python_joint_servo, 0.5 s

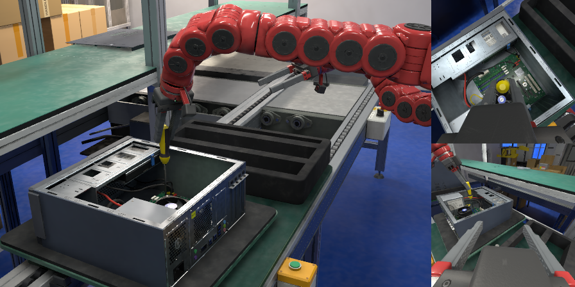R joints 31 11 -2 25 62 -30 -43, 703 -182 1127, 70 64 -32, 67 -74 -4, 80. L joints -9 32 12 0 16 -27 -49, 821 193 1090, 38 -22 -90, -54 -84 -2, 23. Torso joints 781. Camera 237 1121 1518, 40 -83 -38, -90 -43 -1
right.servo_j([0.543, 0.189, -0.029, 0.435, 1.088, -0.532, -0.758])
right.gripper.move(0.080)
left.servo_j([-0.164, 0.562, 0.217, 0.008, 0.280, -0.464, -0.857])
left.gripper.move(0.023)
torso.move(0.781)

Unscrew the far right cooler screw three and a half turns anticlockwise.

right.servo_j([0.542, 0.189, -0.029, 0.435, 1.088, -0.531, -0.759])
left.servo_j([-0.095, 0.555, 0.181, 0.012, 0.324, -0.471, -0.940])
left.gripper.move(0.000)
